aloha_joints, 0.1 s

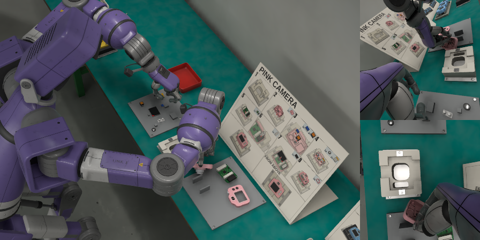R joints 120 42 -82 84 82 -108 -12, 511 -273 55, -46 -63 -62, 38 49 -78, 0, tips 15 40 124, 16 53 126, 6 44 70, -10 41 61. L joints 136 34 -97 111 78 -54 35, 516 -15 94, 0 0 -100, -67 74 0, 9, tips 18 -30 106, 18 -64 108, 6 -43 74, -10 -40 66. Torso joints 292. Base. Camera -6 -1117 1437, 30 57 -76, 89 -46 0
[2.369, 0.596, -1.697, 1.933, 1.359, -0.941, 0.610, 0.10, 0.018, -0.030, 0.106, 0.018, -0.064, 0.108, 0.006, -0.043, 0.074, -0.010, -0.040, 0.066, 2.090, 0.732, -1.432, 1.469, 1.429, -1.890, -0.213, 0.00, 0.015, 0.040, 0.124, 0.016, 0.053, 0.126, 0.006, 0.044, 0.070, -0.010, 0.041, 0.061, 0.292, 0.000, 0.000, 0.000]

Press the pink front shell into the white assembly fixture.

[2.368, 0.596, -1.698, 1.934, 1.357, -0.941, 0.612, 0.10, 0.017, -0.029, 0.106, 0.018, -0.065, 0.108, 0.006, -0.043, 0.074, -0.010, -0.040, 0.066, 2.110, 0.773, -1.425, 1.508, 1.462, -1.852, -0.211, 0.00, 0.016, 0.050, 0.121, 0.018, 0.044, 0.123, 0.006, 0.044, 0.068, -0.010, 0.041, 0.059, 0.293, 0.000, 0.000, 0.000]
